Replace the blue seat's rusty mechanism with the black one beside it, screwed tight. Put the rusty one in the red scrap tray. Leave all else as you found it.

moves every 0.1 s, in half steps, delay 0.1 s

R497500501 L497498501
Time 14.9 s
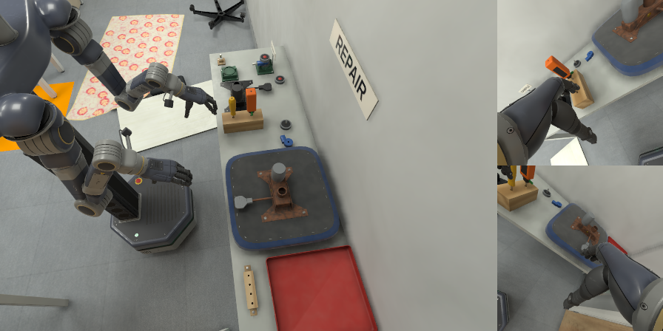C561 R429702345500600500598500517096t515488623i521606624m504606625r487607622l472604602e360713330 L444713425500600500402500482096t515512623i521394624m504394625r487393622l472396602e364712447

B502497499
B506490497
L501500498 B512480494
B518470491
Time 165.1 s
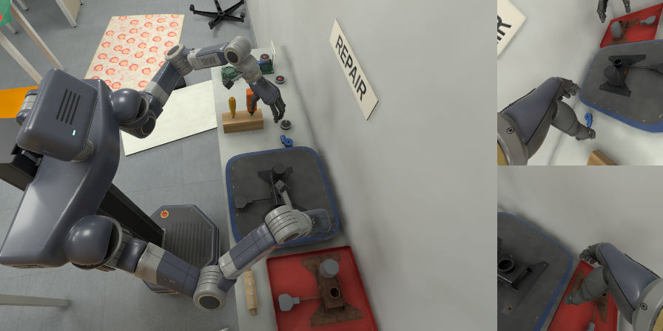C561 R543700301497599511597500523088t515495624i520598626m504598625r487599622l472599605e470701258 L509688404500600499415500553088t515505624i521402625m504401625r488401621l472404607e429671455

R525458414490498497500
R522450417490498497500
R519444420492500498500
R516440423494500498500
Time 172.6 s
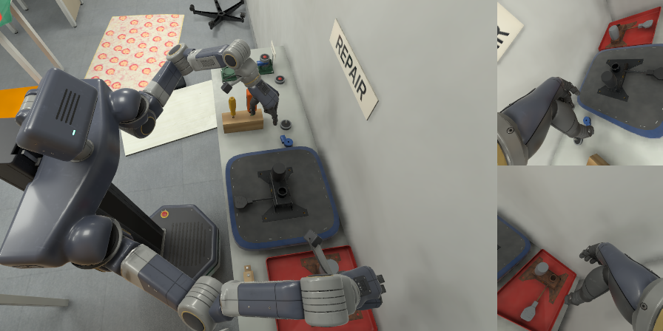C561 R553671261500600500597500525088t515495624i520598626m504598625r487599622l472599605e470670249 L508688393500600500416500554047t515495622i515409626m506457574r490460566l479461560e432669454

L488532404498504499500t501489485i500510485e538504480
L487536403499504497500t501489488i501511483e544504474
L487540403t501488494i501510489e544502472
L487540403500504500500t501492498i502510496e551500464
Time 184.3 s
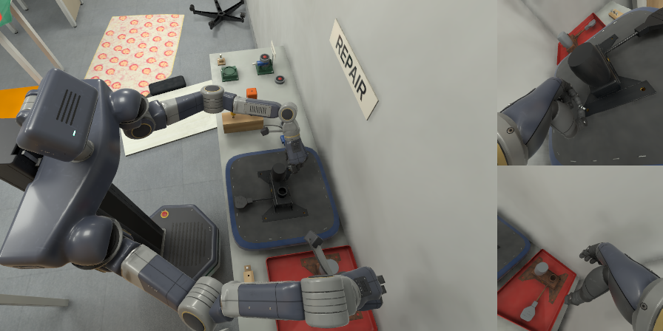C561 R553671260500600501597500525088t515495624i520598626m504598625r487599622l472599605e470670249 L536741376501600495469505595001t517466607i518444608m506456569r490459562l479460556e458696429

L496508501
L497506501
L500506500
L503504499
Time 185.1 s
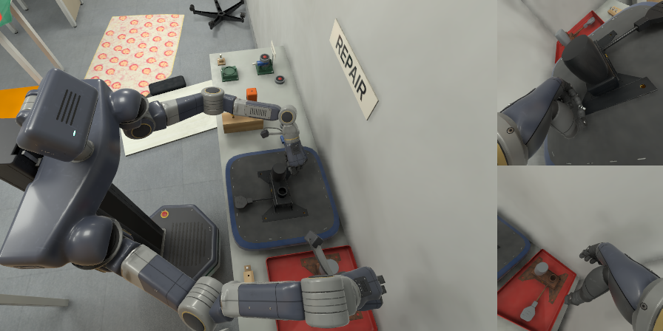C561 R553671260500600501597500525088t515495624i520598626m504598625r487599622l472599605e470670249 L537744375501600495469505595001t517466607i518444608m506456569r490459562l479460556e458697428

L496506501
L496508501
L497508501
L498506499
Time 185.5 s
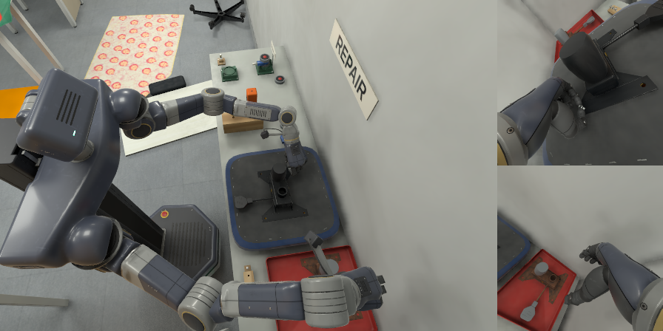C561 R553671260500600501597500525088t515495624i520598626m504598625r487599622l472599605e470670249 L537746375501600495469505595001t517466607i518444608m506456569r490459562l479460556e458698427

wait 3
Lt500499499
Lt500499500i500501500
Lt500501500i500498500
Lt500503501i500497500
Lt500504500i499495500
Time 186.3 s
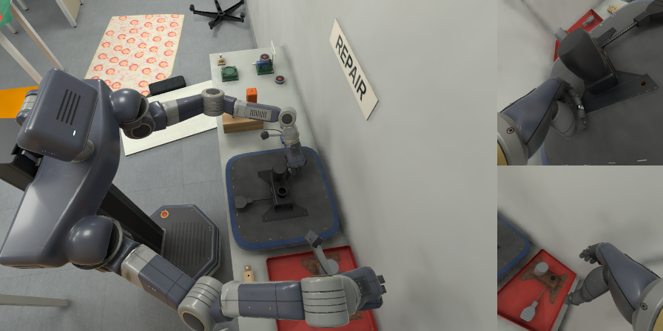C561 R553671261500600501597500525088t515495624i520598626m504598625r487599622l472599605e470670249 L537746375501600495469505595002t517467607i519443608m506456569r490459562l479460556e458699427

L497498501t500507501i499492500m500500501r500500501l500500501
Lm500500502r500500502l500500502
Lt500501499
Lm500500504r500500502l500500502
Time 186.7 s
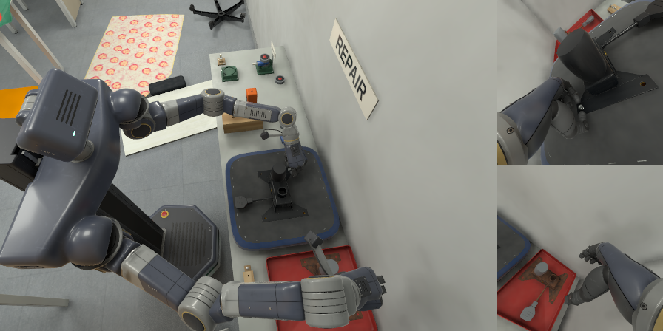C561 R553671260500600501597500525088t515495624i520598626m504598625r487599622l472599605e470670249 L537746375501600495469505595013t517474608i518435608m506456571r490459563l479460557e458698427

Lr500500502
L498490499l500500501
L498476499l500500501
L496460499r500501501
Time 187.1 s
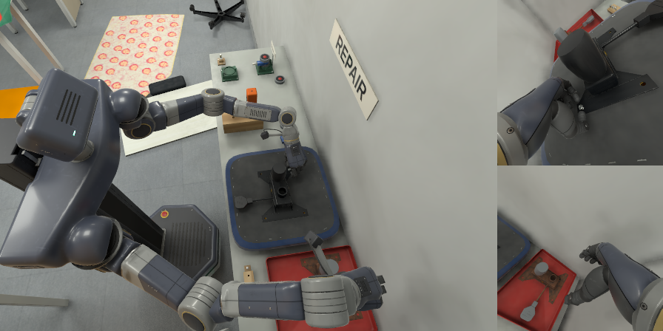C561 R553671260500600501597500525088t515495624i520598626m504598625r487599622l472599605e470670249 L537745375501600495469505595011t517472606i518434608m506456574r490459565l478461559e458698428

L496448499e507470504
L497434495e510460503
L495422488500498500500
L493414475500494500500
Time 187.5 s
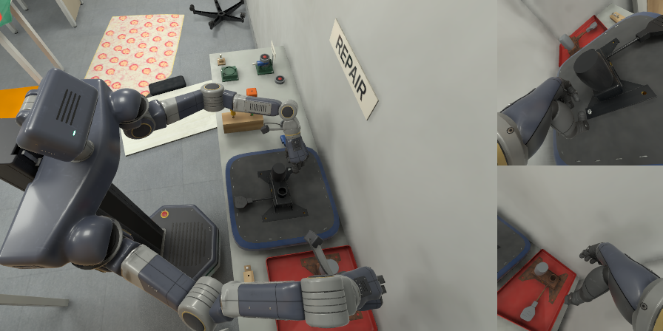C561 R553671261500600501597500525088t515495624i520598626m504598625r487599622l472599605e470670249 L537732375502600495468505595011t517472606i518434608m506456574r490460566l478461559e459690429

L490414457500492500500
L486428437500490500500e514462488
L484452417500488500500e517472480
L483478407500488500500e519482473
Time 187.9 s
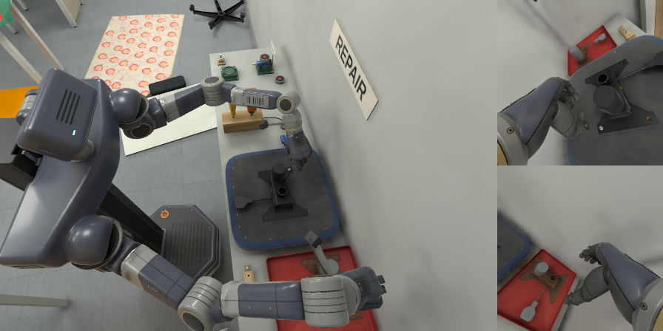C561 R553671260500600501597500525088t515495624i520598626m504598625r487599622l472599605e470670249 L535716363502600496462505592011t517472606i518434608m506456574r490460566l478461559e462682427

L483500402498488499500e521494467
L481514402498488499500e520502464
L478524403500490500500e522500459
L475526406501490498500e523500455
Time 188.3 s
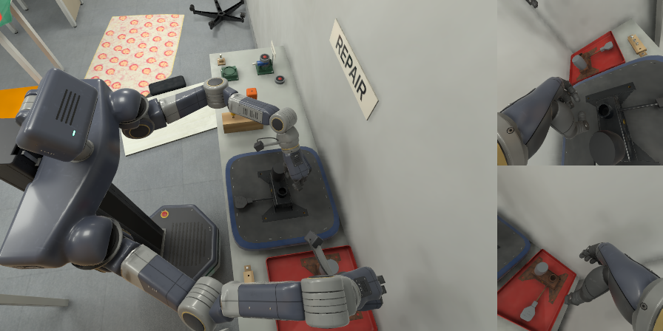C561 R553671260500600501597500525088t515495624i520598626m504598625r487599622l472599605e470670249 L531716341502600495453505588011t517472606i518434608m506456574r490460566l478461559e466681420

L473526407499488497500e521502454
L469528406498488499500e520502450
L466528409500488500500e519498447
L461526410500490500500e518494443
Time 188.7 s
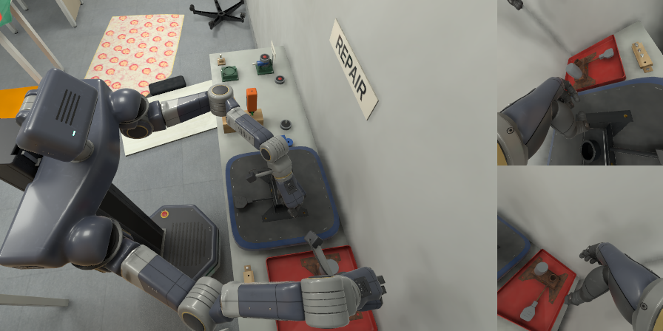C561 R553671260500600501597500525088t515495624i520598626m504598625r487599622l472599605e470670249 L526723320503600496446505584011t517472606i518434608m506456574r490460566l478461559e470681409

L459524411498490499500
L454526414499488497500
L451526415499488497500
L449526417500488500500e507500431
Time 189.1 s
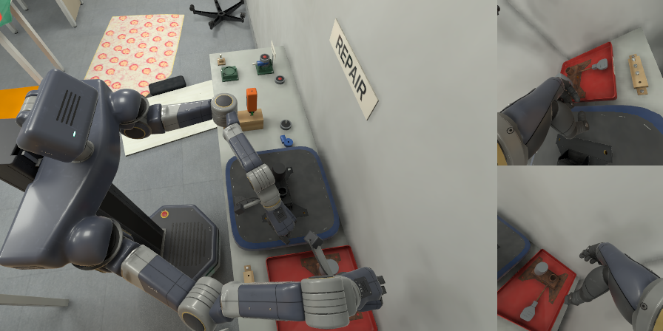C561 R553671260500600501597500525088t515495624i520598626m504598625r487599622l472599605e470670249 L516729300503600496439505579011t517472606i518434608m506456574r490460566l478461559e473680396

L446528420500490500500e505500426
L445532422498490499500e500508427
L444538424498488499500e495516423
L449542429500488500500e491518424
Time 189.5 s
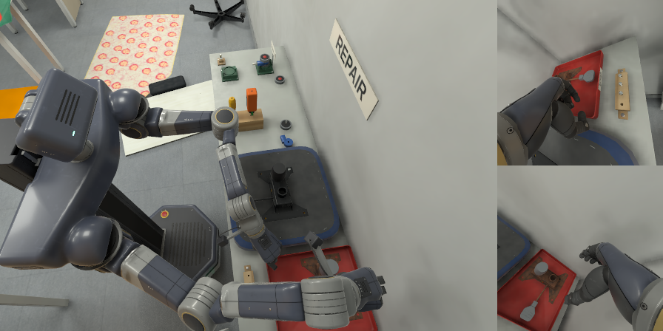C561 R553671260500600501597500525088t515495624i520598626m504598625r487599622l472599605e470670249 L505736282503600496433505574011t517472606i518434608m506456574r490460566l478461559e473682379

L453550435500488500500e486522426
L463552451500488500500e484526438
L476546469499492497500e487524462
L487536488499496497500
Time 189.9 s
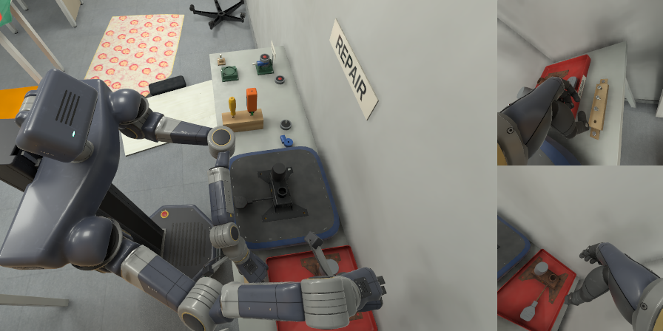C561 R553671260500600501597500525088t515495624i520598626m504598625r487599622l472599605e470670249 L496747268504600497427505568011t517472606i518434608m506456574r490460566l478461559e470686366

L495522496
L498512499
L497506501
L497502501
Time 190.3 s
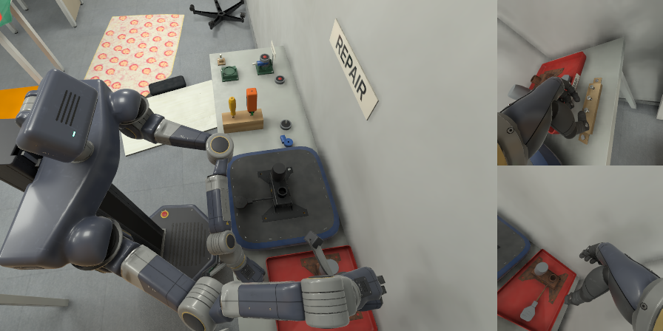C561 R553671260500600501597500525088t515495624i520598626m504598625r487599622l472599605e470670249 L495752267504600497426505567011t517472606i518434608m506456574r490460566l478461559e470689365

hold
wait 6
L499498504
hold
hold
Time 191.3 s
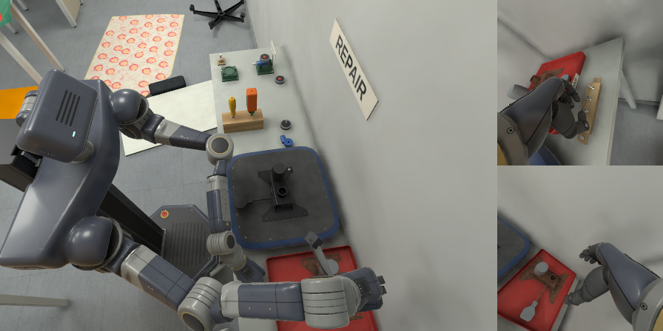C561 R553671260500600501597500525088t515495624i520598626m504598625r487599622l472599605e470670249 L495753267504600497426506567011t517472606i518434608m506456574r490460566l478461559e470689365

hold
L499508502499498502500
L501518504
L499520504
L499518502
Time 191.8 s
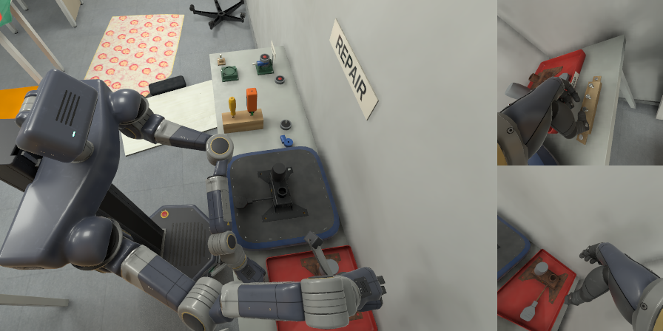C561 R553671260500600501597500525088t515495624i520598626m504598625r487599622l472599605e470670249 L496755268503600497425505566011t517472606i518434608m506456574r490460566l478461559e469691365

L497514501
L497512501
hold
hold
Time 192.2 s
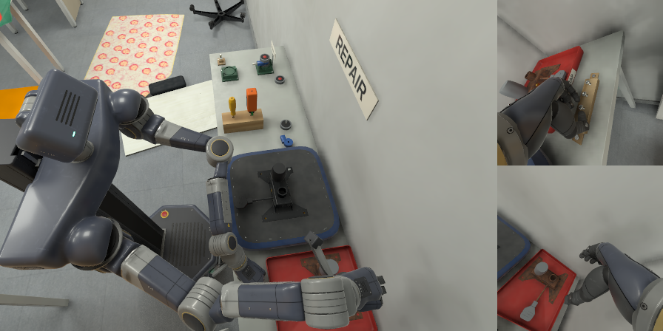C561 R553671260500600501597500525088t515495624i520598626m504598625r487599622l472599605e470670249 L496759267503600496425505566011t517472606i518434608m506456574r490460566l478461559e469692365

hold
L499498504
Lt500496500i500505499
Lt500495500
Li500505500
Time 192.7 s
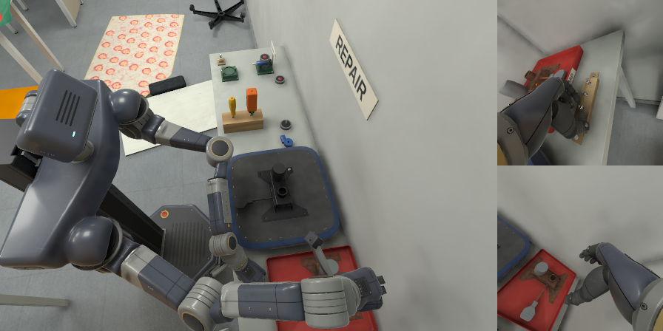C561 R553671260500600501597500525088t515495624i520598626m504598625r487599622l472599605e470670249 L496759268504600496425505566009t517470606i518436608m506456574r490460566l478461559e469692365

Li500505500
Li500505500
Lt501499500i501505500
Lt501498500i501505500
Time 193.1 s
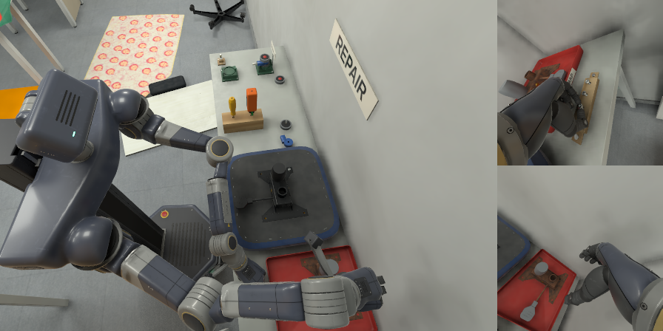C561 R553671260500600501597500525088t515495624i520598626m504598625r487599622l472599605e470670249 L496759268504600496425505566002t517467606i518442608m506456574r490460566l478461559e469692365

Lt500498500i500501500
Lt500499499i500501498m500500499r500500499
Li500501498m500500498r500499498l501500498
Lt500498499i500503499m500500497r500500497
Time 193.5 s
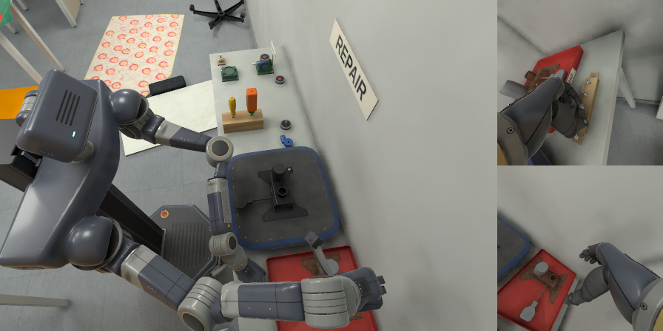C561 R553671260500600501597500525088t515495624i520598626m504598625r487599622l472599605e470670249 L496759268504600496425505566001t518466606i519443608m506456574r490460566l478461559e469692365

Lm500500497l500500498
Lr500500498l500500498
hold
hold
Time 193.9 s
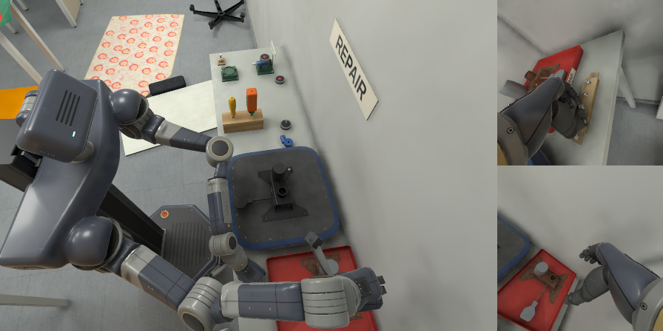C561 R553671260500600501597500525088t515495624i520598626m504598625r487599622l472599605e470670249 L496759268504600496425505566001t517466606i519444608m506456570r491460562l479460556e469692365

L499492502
L499482502
L497476501e503482497
L497472503
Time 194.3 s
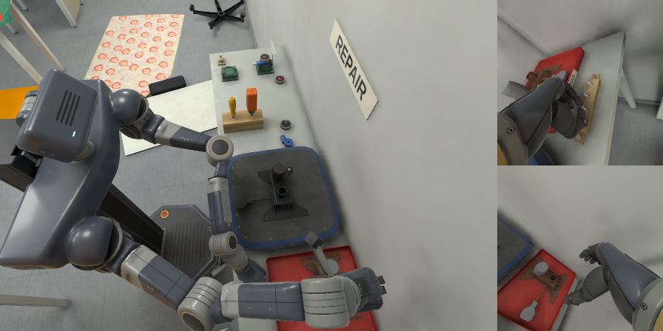C561 R553671260500600501597500525088t515495624i520598626m504598625r487599622l472599605e470670249 L496756268504600496425505566001t517466606i519444608m506456570r491460562l479460556e469690365

L498468508500496500500
L499462516500490500500
L502450534500480500500
R497498503 L504440554500472500500
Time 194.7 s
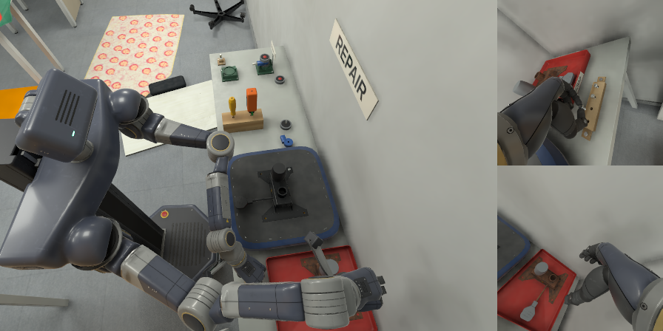C561 R553671260500600501597500525088t515495624i520598626m504598625r487599622l472599605e470670249 L496747272504600497420505560001t517466606i519444608m506456570r491460562l479460556e471686368

L504442573500468500500e514462542
L506446586502466501500
L508454595502466501500
L507458599502468501500e507476565
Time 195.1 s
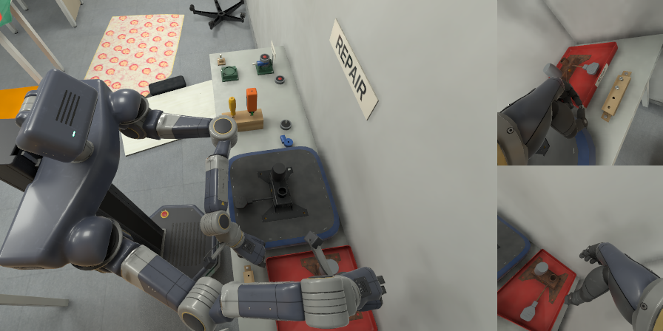C561 R553671260500600501597500525088t515495624i520598626m504598625r487599622l472599605e470670249 L498735289505600498407505538001t517466606i519444608m506456570r491460562l479460556e474679380

L506462600502470501500e504474566
L508464601502468501500e499478569
L508464601500468500500e495480561
L507464599500468500500e492482565
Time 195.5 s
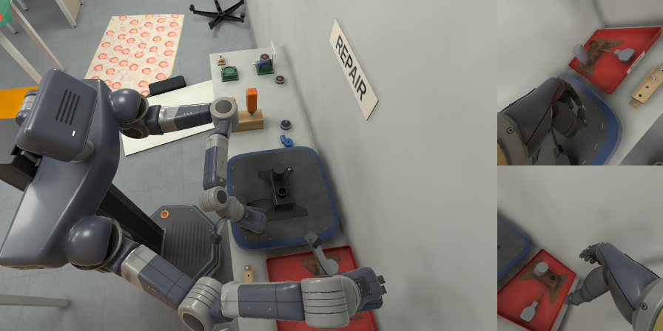C561 R553671260500600501597500525088t515495624i520598626m504598625r487599622l472599605e470670249 L500727311506600499401506515001t517466606i519444608m506456570r491460562l479460556e473674395

L508464601501466503500e489482562
L508464601501466503500e486482558
L508464601502468501500e482480564
L506466600502468501500e479480560
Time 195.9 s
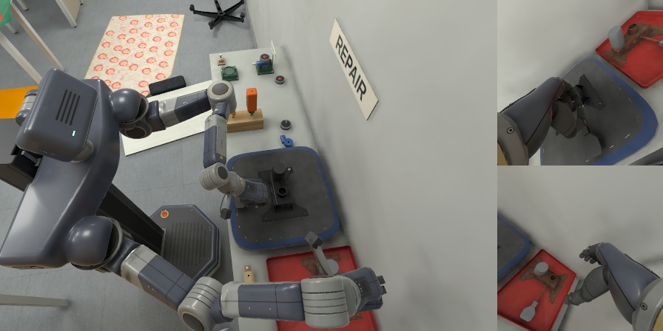C561 R553671260500600501597500525088t515495624i520598626m504598625r487599622l472599605e470670249 L502719333505600500401505489001t517466606i519444608m506456570r491460562l479460556e470669409

L506466600502468501500e475480559
L508470601502468501500e472488561
L508484599500466500500e472496556
L508504595500466500500e472500548
